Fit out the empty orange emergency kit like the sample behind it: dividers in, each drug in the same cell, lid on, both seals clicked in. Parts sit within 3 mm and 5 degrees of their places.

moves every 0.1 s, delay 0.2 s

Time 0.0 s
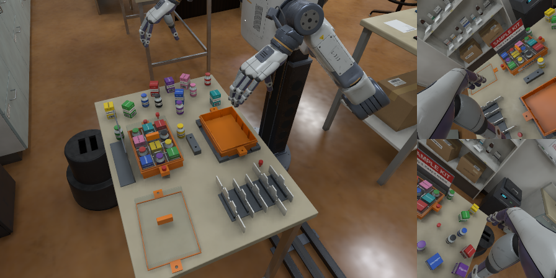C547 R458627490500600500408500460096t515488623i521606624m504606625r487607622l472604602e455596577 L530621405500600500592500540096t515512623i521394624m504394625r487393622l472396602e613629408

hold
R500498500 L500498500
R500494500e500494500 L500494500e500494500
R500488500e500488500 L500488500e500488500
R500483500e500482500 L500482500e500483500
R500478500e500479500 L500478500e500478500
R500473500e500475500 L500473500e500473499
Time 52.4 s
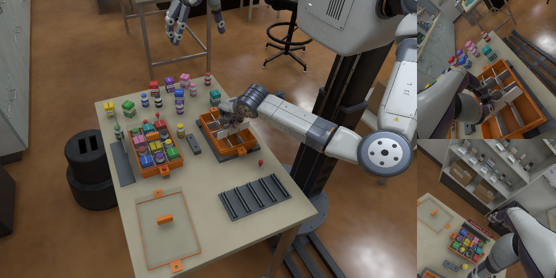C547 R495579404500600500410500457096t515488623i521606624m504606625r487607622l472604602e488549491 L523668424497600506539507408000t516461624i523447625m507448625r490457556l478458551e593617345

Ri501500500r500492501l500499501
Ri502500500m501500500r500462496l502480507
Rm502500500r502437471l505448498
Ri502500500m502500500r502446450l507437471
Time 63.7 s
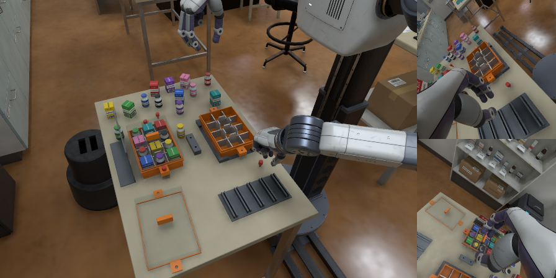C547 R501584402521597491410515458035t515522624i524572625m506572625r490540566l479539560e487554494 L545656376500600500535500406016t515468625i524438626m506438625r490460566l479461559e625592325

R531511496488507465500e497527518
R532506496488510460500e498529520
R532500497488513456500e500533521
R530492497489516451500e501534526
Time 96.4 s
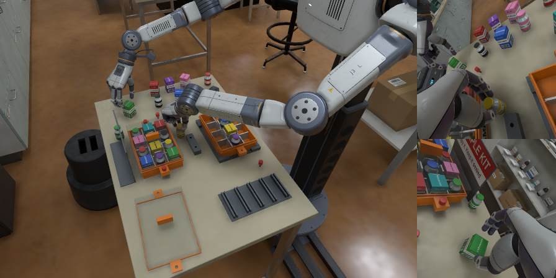C547 R421675464499600499455498411047t515516624i524577625m507578625r490540566l479539560e501608522 L475681434499600501562502422018t515469625i524437626m506436625r490460566l479461559e560617378

Lt500492498i499503499m500503499r500500499
Lt501487496i499505498m500505498r500500497l500500498
L500499500t502484495i498507498m500507497l501500497
L502491500t502485495r500500497
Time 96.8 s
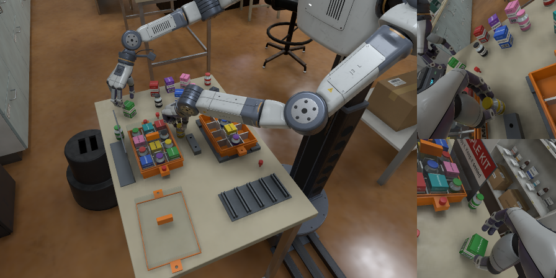C547 R421675464499600499455498411047t515516624i524577625m507578625r490540566l479539560e501608522 L475681434499600501562502422016t515468625i524438626m506436625r490460565l479461559e560617378

L506481500500501500500i499508498m499508497r500500497l501499497e502493486
L521471500500504501500
L539468500500506502500i499509497r500500497l500500498
L554471500500508502500r500500497l500500498
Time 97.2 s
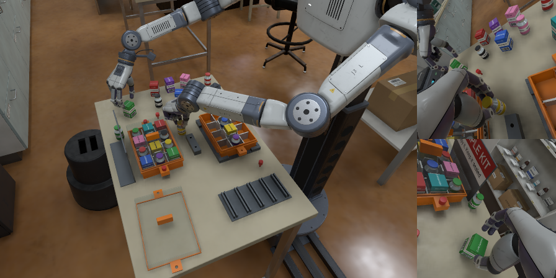C547 R421675464499600499455498411047t515516624i524577625m507578625r490540566l479539560e501608522 L478674434498600501560502420014t515467624i524438626m506437625r490460561l479461555e562615372

L561476500501509502500
L565482501500510502500r500499497l500499498
L566486501500510502500
L567490501500509502500
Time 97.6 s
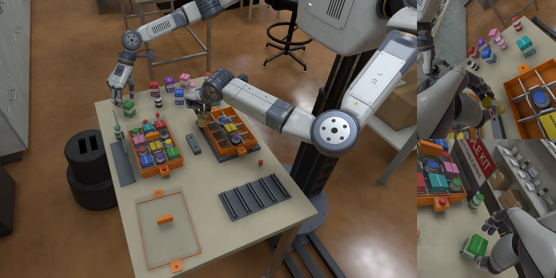C547 R421675464499600499455498411047t515516624i524577625m507578625r490540566l479539560e501608522 L502664434494600502550504414014t515467624i524439625m506437625r490459558l479460553e575616356

L564495501500508502500m500506498r499499499l500499499
L551502501500506501500
L534508501500504500500
L516508500r500498499l500499499
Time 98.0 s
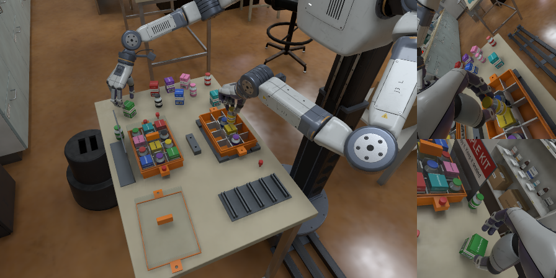C547 R421675464499600499455498411047t515516624i524577625m507578625r490540566l479539560e501608522 L527661434491600502540506409014t515467624i524439625m506437625r490458557l478459551e590617347

hold
R499501500
hold
hold
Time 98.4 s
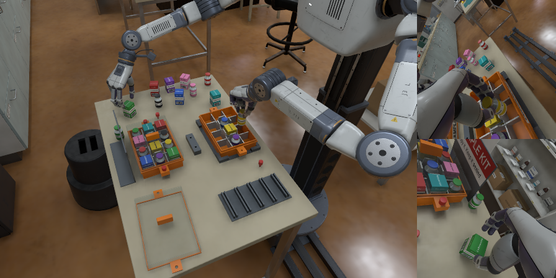C547 R421675464499600499454498411047t515516624i524577625m507578625r490540566l479539560e501608522 L531663434491600502539505408014t515467624i524439625m506437625r490457556l478458551e593618346

L501512499503500499500
L501525498506500499500
L501532498
L500530499502500500500
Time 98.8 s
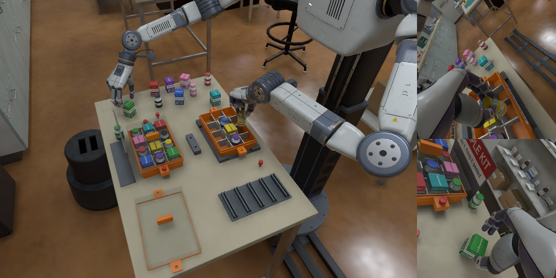C547 R421675464499600499455498411047t515516624i524577625m507578625r490540566l479539560e501608522 L531668434492600506539509408014t515467624i524439625m506437625r490456556l478458550e595619346

L500524500
L500516500
L500508500
hold
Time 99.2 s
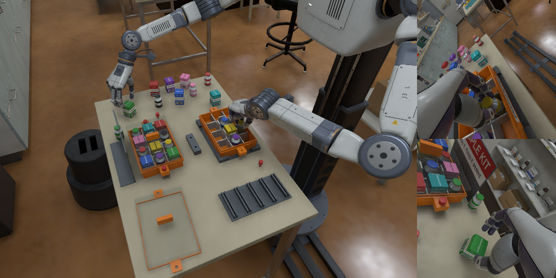C547 R421675464499600499455498411047t515516624i524577625m507578625r490540566l479539560e501608522 L531678433493599508539510409014t515467624i524439625m506437625r490457556l478458550e597621348

L500500500
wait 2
R500504500t500506500i500495500m500495500 L500500500t501493499i499504499m500503499
R500508500 Lt500501500i500501500m500501500
R501511500500500499500t500506500m500495500 Lt500502500i500498500m500498500
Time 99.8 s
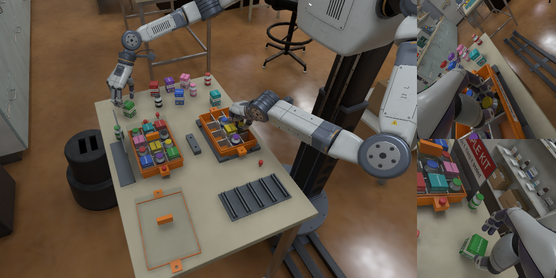C547 R421675464499600499455498411047t515516624i524577625m507578625r490540566l479539560e501608522 L531679434492599508539510409014t515467624i524439626m506437625r490456556l478458550e597622348

R500512500t500505500i500496500m500495500 L500499500t500503500i500496500m500496500
R500508500t500504500i500496500m500495500 L500492500i500497500
Rt500504500i500496500m500495500 L500484497t500501500i500497500m500499500e497492493
Rt500499500i500499500m500501500 L500478486500498500500t500501500r500501502l500501501
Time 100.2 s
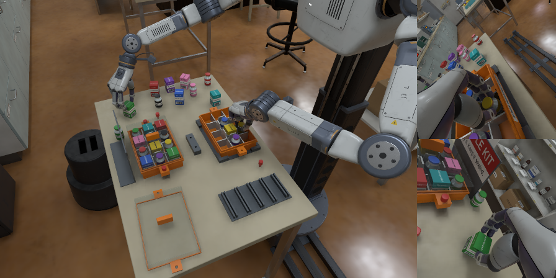C547 R421680464500600499455499411034t515523625i524571625m506571625r490540566l479539560e501609519 L531678434492599508539510409020t514470624i524436626m506435625r490456556l478458550e597622348

Rt500506499i500499500m500498499 L502476471500495499500
Rt500512497i499496499m500496498r500500497l500500497 L503476453499488498500i499500500r500503504l501502505
R501499500t501516496i499494499m499493498l501500497 L503477440499483498500r500503504l501501504
R502490499t501514497r500500497 L503479433499480497500r500501506l500500505
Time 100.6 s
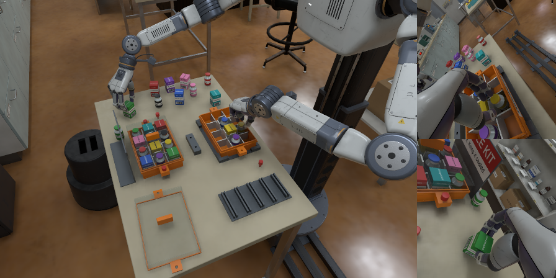C547 R421680464500600499455499411032t515523625i524570625m507570625r490540566l479539560e501609519 L531669426493599507544510411022t514471624i525434626m506434625r490458557l478459551e602615340

R505480498500499500500i499493498m500492498r500500497l501501497 L504482432499479497500r500500504l500501504
R518472493500497500500i499492498m500492498 L504483432499478497500r500499503l501501504
R535470488500494500500r500500497l500500498 L504485433499479497500t501501500r500500502
R550472483499490500500t501514497i500494499r500500497l500500498e510496538 L503486432498479497500r500500502
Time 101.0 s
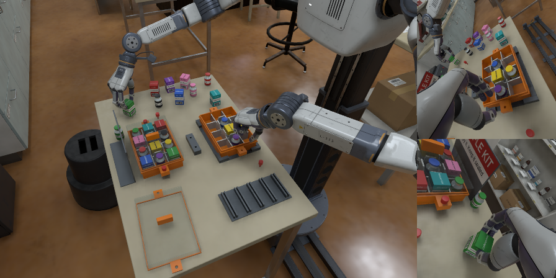C547 R423675464499600499455499411030t515525624i523570625m506570625r490540562l479540555e502608525 L532661398495600504568506427022t514471624i524434626m506434625r490460563l478461558e618602330

R557476481499487500500 L503488430498479497500
R560483479500485499500 L503490431499480497500
R561486478500484499500r499501498l500501498 L503493433499482498500
R561488477499484499500 L503499446499488498500
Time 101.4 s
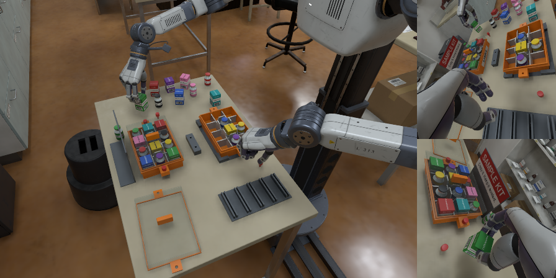C547 R443664457499600498469498405030t515524624i524570625m506569625r491540559l479540553e506607539 L534655370498600501586502450023t515472624i524434626m506434625r490459566l479461559e630591325

R561490478499485499500 L502505463
R562492478499485499500r500501499l500501499 L501506481499498500500
R561493479500485499500 L500503493
R562494479500484499500 L500500500500500500500
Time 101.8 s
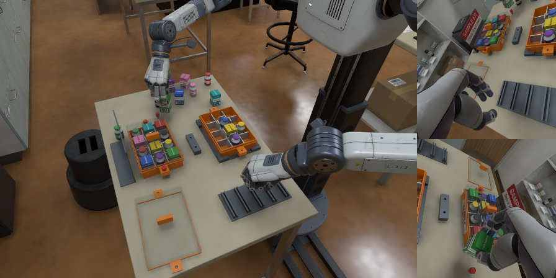C547 R468659447499600498490498401030t515524624i524570625m506569625r490541557l478541551e509608543 L535656350500600500593500463023t515472624i524434626m506434625r490459566l479461559e634586324

R562495478500485499500r500502499
R562497477499485500500 L499500500
R561498478499485500500
R562499478499484499500
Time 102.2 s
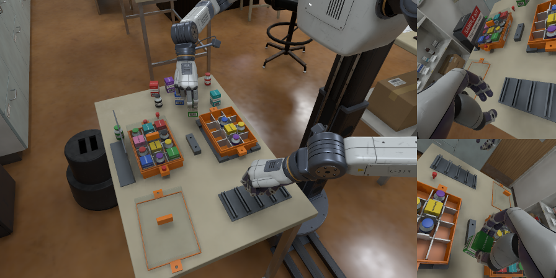C547 R493657438500600498511498401030t515524624i524570625m506569625r490542556l478542551e511611540 L535656350500600500593500463023t515472624i524434626m506434625r490459566l479461559e634586324

R562501479500485499500e500513478
R561504479500487499500
R558507479500490500500
R546513484500494500500
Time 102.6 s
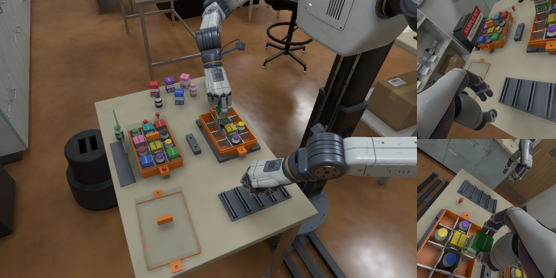C547 R518657429501600497532497405030t515524624i524570625m506569625r490543556l478542551e511617532 L534656350500600500593500463023t515472624i524434626m506434625r490459566l479461559e634587324

R532516489
R515512495
hold
hold
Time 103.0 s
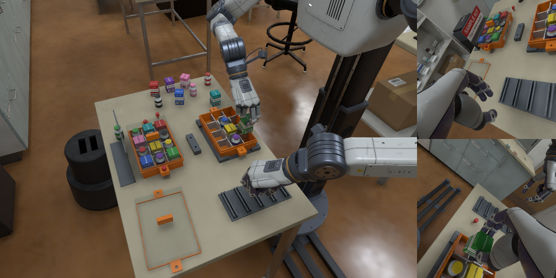C547 R535662423501600498539497408030t515524624i524570625m506569625r490543556l478542551e515623526 L534656350500600500593500463023t515472624i524434626m506434625r490459566l479461559e634587324

hold
R500500500
R500507500500499500500
R500519501499497500500
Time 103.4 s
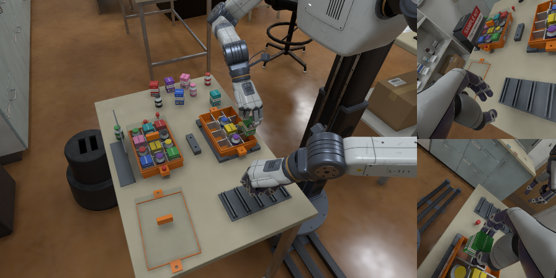C547 R536663423501600497539497408030t515524624i524570625m506569625r490543556l478542551e515623526 L534656350500600500593500463023t515472624i524434626m506434625r490459566l479461559e634587324

R500528501499497500500
R499531501
R500526500
R500519500
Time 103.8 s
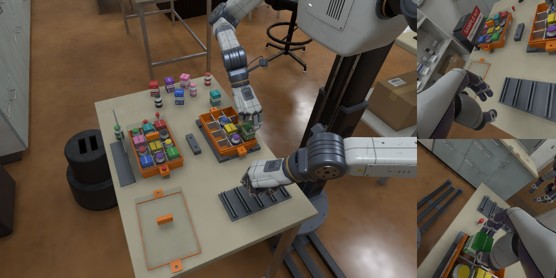C547 R536671423501600497542496409030t515524624i524570625m506569625r490543556l478542551e517625527 L534656350500600500593500463023t515472624i524434626m506434625r490459566l479461559e634587324

R500511500
R500505500
hold
hold
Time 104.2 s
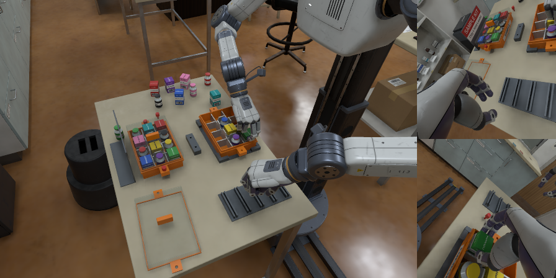C547 R535678423501600496542496409030t515524624i524570625m506569625r490543556l478542551e519626527 L534656350500600500593500463023t515472624i524434626m506434625r490459566l479461559e634587324

Rt501510498i499495499m500495498
Rt500504500i500498500m500498500
R500500500t500499500i500501500m500501500
Rt500497500i500503500m500503500
Rt500497500i500504500m500504500
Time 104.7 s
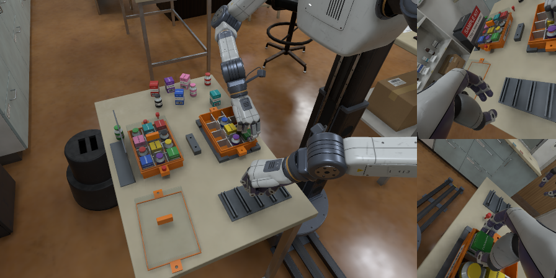C547 R536678423501600496542496409031t515523625i524570625m506570625r490543556l478542551e519626527 L534656350500600500593500463023t515472624i524434626m506434625r490459566l479461559e634587324

hold
Rt500498500r500499502l500499501
Rr500496503l501497503
Rr500499505l501498505
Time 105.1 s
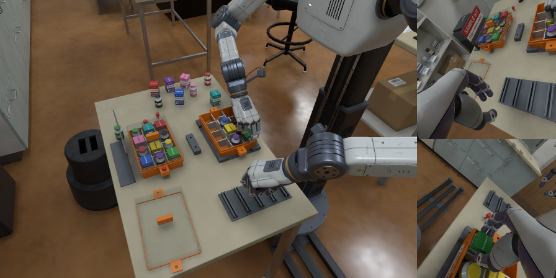C547 R536678423501600496542496409038t515520625i524574625m506574626r490543556l478542551e519626527 L534656350500600500593500463023t515472624i524434626m506434625r490459566l479461559e634587324

Rr500499504
Rr500500506l500500502
R500496500r500499505l500500503
R500491500
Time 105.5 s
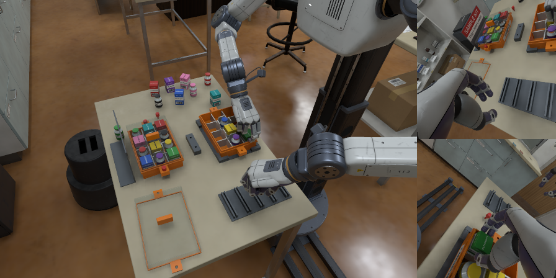C547 R536678423501600496542496409039t515520625i524574625m506574626r490541561l479539555e519626527 L534656350500600500593500463023t515472624i524434626m506434625r490459566l479461559e634587324

R500487500r500500502l500500503
R500486500
R500491500
hold
